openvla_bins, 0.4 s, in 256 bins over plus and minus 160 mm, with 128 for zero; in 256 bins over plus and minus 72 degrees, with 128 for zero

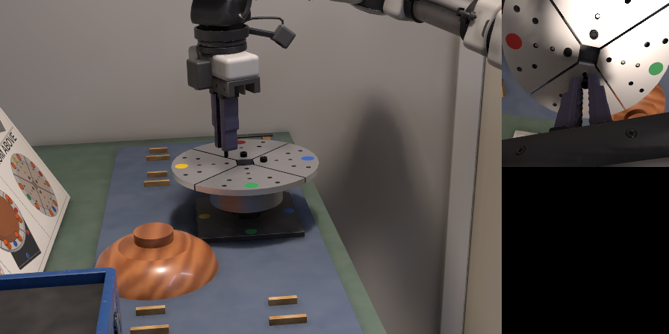R -33 -37 1014, 3 94 34, 50 28 -82, 9. Camera 446, -3 -94 -35

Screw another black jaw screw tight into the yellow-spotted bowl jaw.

129 133 131 128 128 128 0
